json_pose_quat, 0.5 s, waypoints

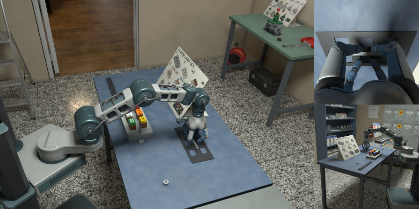R 623 -380 36, -1 0 -100, 97 23 0, 38, tips 0 -28 157, 29 0 158, 0 29 157, -32 0 158. Base. Camera -320 -921 1045, 61 52 -60, 67 -75 3
{"arm": {"position": [0.623, -0.380, 0.036], "rotation": [0.003, -0.622, -0.783, 0.001], "gripper": 0.038, "thumb": [0.000, -0.028, 0.157], "index": [0.029, 0.000, 0.158], "middle": [0.000, 0.029, 0.157], "ring": [-0.032, 0.000, 0.158]}, "base": [0.000, 0.000, 0.000]}

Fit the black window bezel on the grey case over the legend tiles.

{"arm": {"position": [0.623, -0.380, 0.024], "rotation": [0.003, -0.623, -0.783, 0.001], "gripper": 0.032, "thumb": [0.000, -0.026, 0.158], "index": [0.026, 0.000, 0.158], "middle": [0.000, 0.026, 0.157], "ring": [-0.026, 0.000, 0.157]}}
